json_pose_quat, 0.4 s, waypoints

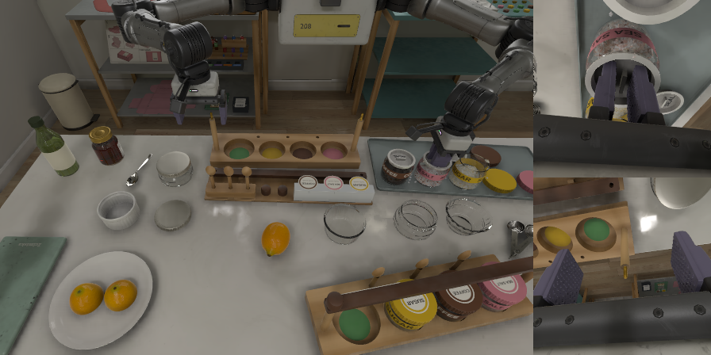R 518 -344 194, 0 0 -100, 0 -100 0, 94. L 544 258 78, 0 0 -100, -100 8 0, 16. Base. Camera 1133 -179 646, -68 -1 -74, -1 100 -1
{"right": {"position": [0.518, -0.344, 0.194], "rotation": [0.000, 1.000, 0.000, 0.000], "gripper": 0.094}, "left": {"position": [0.544, 0.258, 0.078], "rotation": [0.000, -0.680, 0.733, -0.001], "gripper": 0.016}, "base": [0.000, 0.000, 0.000]}

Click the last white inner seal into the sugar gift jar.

{"left": {"position": [0.541, 0.260, 0.093], "rotation": [0.000, -0.702, 0.712, -0.001]}, "base": [0.000, 0.001, 0.000]}
